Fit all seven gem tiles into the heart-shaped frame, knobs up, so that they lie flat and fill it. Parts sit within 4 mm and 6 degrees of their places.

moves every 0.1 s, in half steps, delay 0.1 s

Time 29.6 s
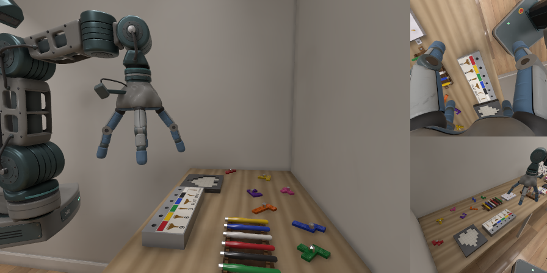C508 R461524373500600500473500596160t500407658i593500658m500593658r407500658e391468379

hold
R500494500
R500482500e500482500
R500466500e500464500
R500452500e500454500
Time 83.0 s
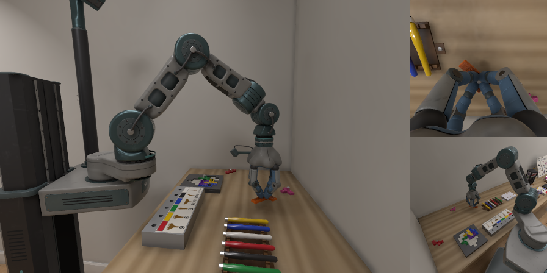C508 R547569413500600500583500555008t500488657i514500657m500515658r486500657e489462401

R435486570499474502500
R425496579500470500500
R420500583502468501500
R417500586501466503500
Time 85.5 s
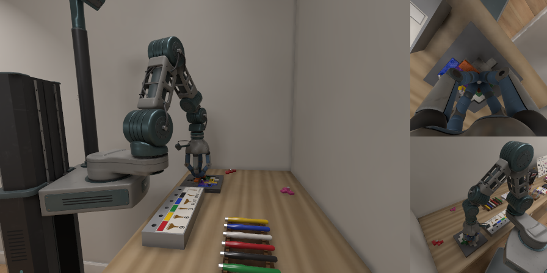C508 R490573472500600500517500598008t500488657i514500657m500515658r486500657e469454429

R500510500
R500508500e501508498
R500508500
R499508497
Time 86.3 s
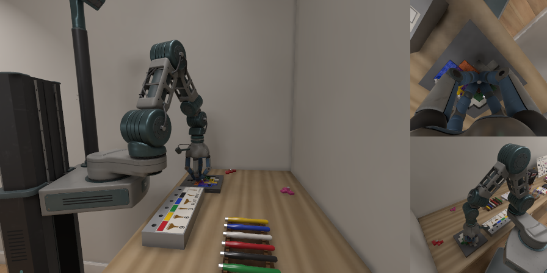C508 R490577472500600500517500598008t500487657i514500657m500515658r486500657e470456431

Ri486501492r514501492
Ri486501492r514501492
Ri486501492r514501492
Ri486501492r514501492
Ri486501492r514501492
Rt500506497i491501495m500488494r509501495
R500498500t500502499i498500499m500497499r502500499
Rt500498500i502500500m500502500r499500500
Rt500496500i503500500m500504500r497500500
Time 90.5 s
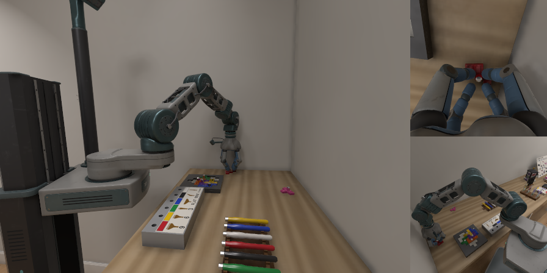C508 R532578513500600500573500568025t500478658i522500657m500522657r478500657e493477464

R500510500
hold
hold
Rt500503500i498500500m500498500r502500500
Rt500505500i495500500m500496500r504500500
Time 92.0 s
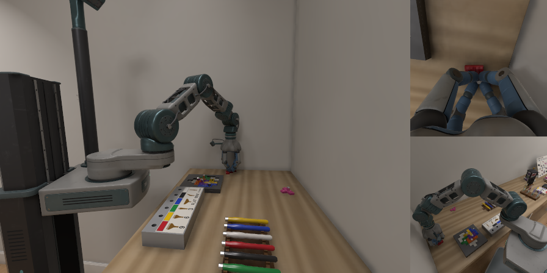C508 R532580513500600500573500568009t500488657i514500658m500516657r486500657e494478464

R500458500e493486486
R497440497500502500500e487476479
R493434491500508500500e484470476
R485450480500524500500
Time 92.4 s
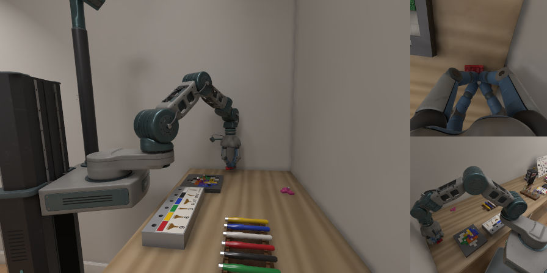C508 R532572512500600500573500568008t500488657i513500657m500515657r486500657e492475462

R476472470500544500500
R472488459500558500500
R465496454499564502500
R464500452499566502500
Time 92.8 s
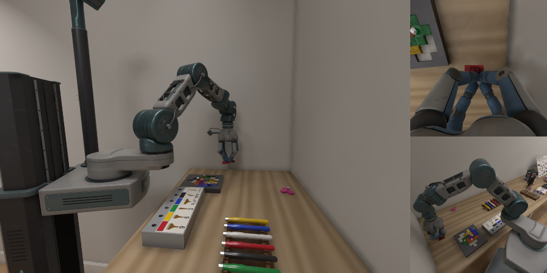C508 R528565507500600500590500544008t500488657i513500657m500515657r486500657e488468455

R464500452500568500500
R464500452500570500500
R462500453500570500500
R464500452499568502500
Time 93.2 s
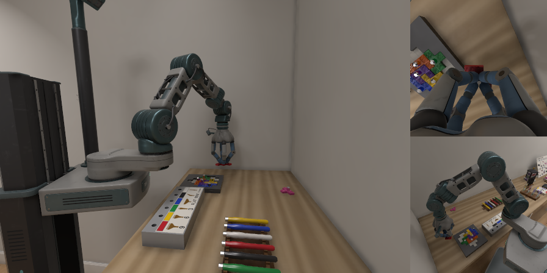C508 R520565496501600500600499496008t500488657i513500657m500515657r486500657e483461447

R464498452499568502500
R465498454500568500500
R467500455500568500500
R471504461500560500500
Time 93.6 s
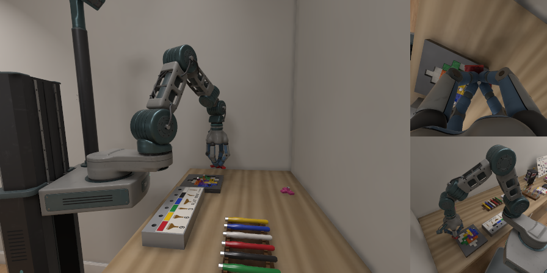C508 R512565486500600500585500448008t500488657i513500657m500515657r486500657e478456440

R476508470499550502500
R484518482499536502500
R493530491500520500500
R499530497500508500500
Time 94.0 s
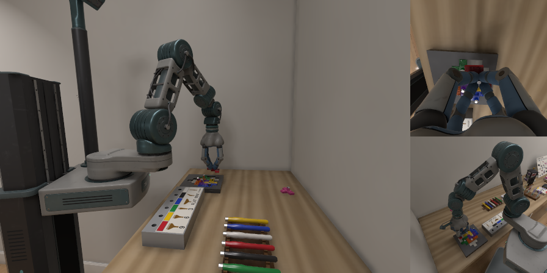C508 R507567480500600500560500420008t500488657i513500657m500515657r486500657e475454436

R499522497
R500512500
hold
hold
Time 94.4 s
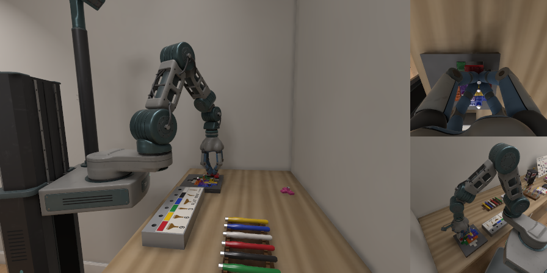C508 R507572479500600500557500418008t500488657i513500657m500515657r486500657e477456438

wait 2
R500502500t500508496i486501492m500485492r513501493
R499506502
R499508502
R501510503
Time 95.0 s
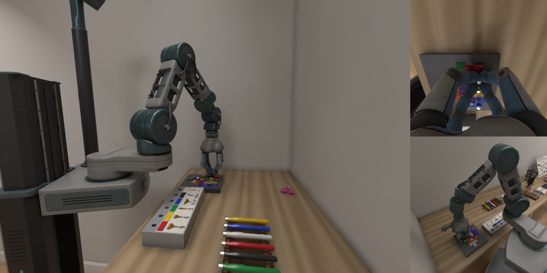C508 R507573479500600500558500418008t500488657i513500657m500515657r486500657e477456439

R502510501e503508497
R500508500
R498508499
R499508502
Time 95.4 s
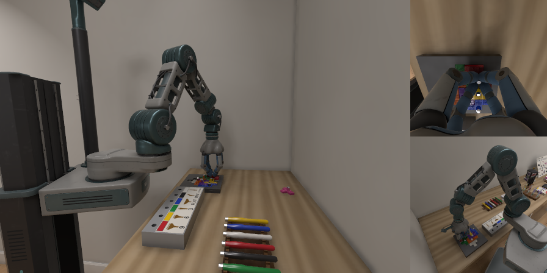C508 R507575479500600500558500418008t500488657i513500657m500515657r486500657e478457439

R500510500
R500500500
hold
hold
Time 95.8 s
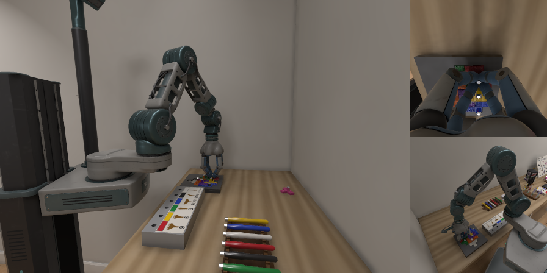C508 R507576480500600500558500418008t500488657i513500657m500515657r486500657e478458440

hold
hold
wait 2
R500502500
R500504500
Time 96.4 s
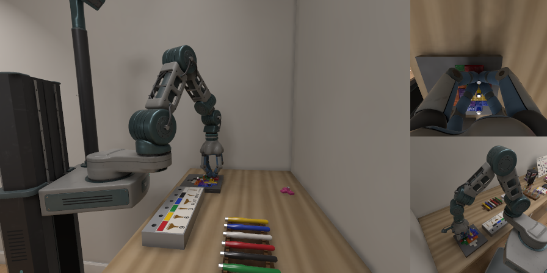C508 R507576480500600500558500418008t500488657i513500657m500515657r486500657e478458439

R500506500
R500508500
hold
hold
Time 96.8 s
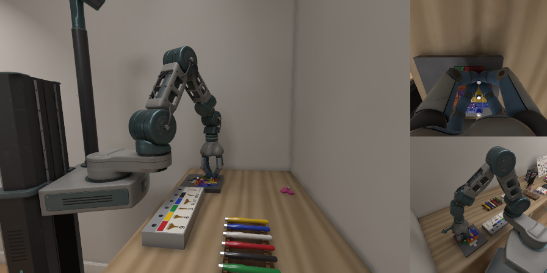C508 R507577480500600500558500418008t500488657i513500657m500515657r486500657e479458440

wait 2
Ri486501492m500485491r514501492
Ri486501492r514501492
Ri486501492r513501492
Ri486501492r513501493
Rt500505498i491501496m500491496r508501496
R500498500t500501499i499500499m500498499r501500499
Rt500498500i502500500m500502500r498500500
Rt500496500i504500500m500504500r497500500
Rt500492500i506500500m500507500r494500500
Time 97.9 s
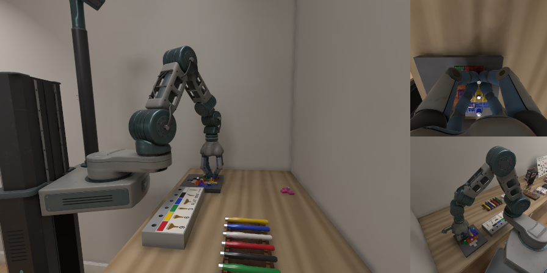C508 R507577480500600500558500418011t500486657i515500657m500517657r484500657e479458440

R500498500t500492500i506500500m500507500r493500500
R501488498t500495500m500502500r496500500
R501468498
R505454498
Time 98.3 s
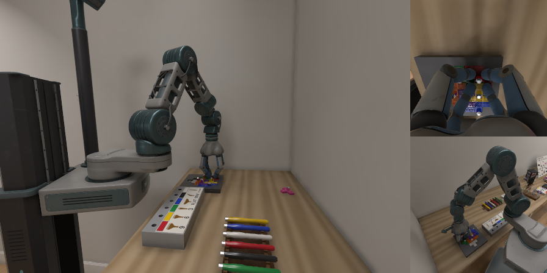C508 R507576480500600500558500418026t500478657i521500657m500523657r478500657e478458440

R516450494
R532458486500498500500
R558476473500494500500
R581492463500490500500
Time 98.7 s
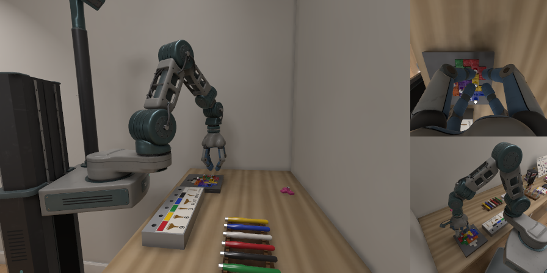C508 R510566478500600500558500419025t500478657i522500657m500522657r478500657e476455434

R597500457500488500500
R606500452500488500500
R606500450500488500500
R606500450500488500500
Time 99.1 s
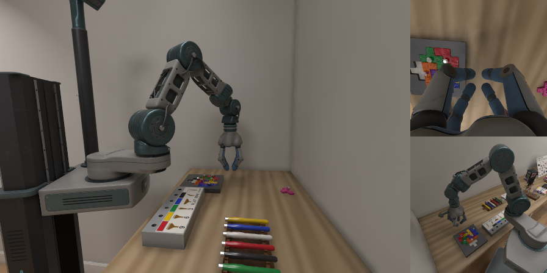C508 R530565469500600500564500424025t500478657i522500657m500522657r478500657e485458431

R606500450499488497500
R608500451499488497500
R608500453500488500500
R606502452500488500500
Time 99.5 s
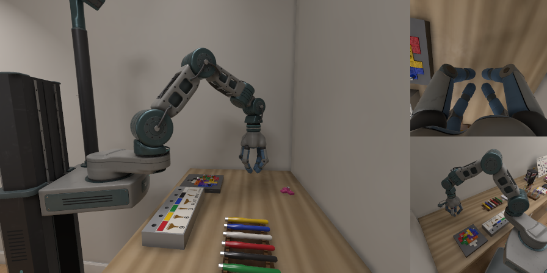C508 R553565459500600500571500430025t500478657i522500657m500522657r478500657e497465429

R601502452501488498500
R590504458499490497500
R573512466499492497500
R553524479501492498500
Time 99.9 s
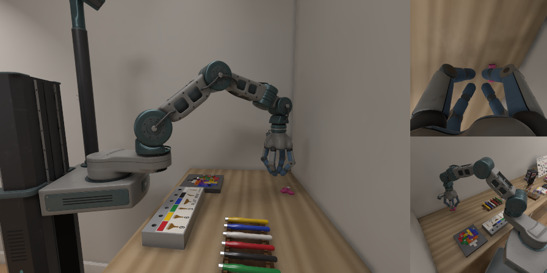C508 R574565449499600500577501436025t500478657i522500657m500522657r478500657e510476427

R532538487
R515542496
R504532500499500497500
R502518501
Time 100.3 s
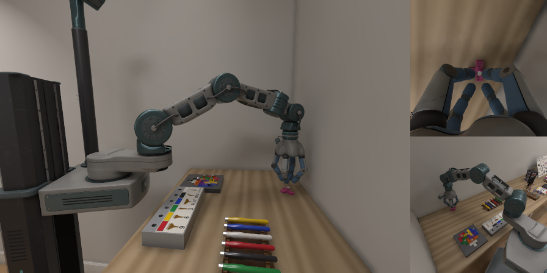C508 R582572446499600500579501439025t500478657i522500657m500522657r478500657e516485427

hold
hold
hold
hold
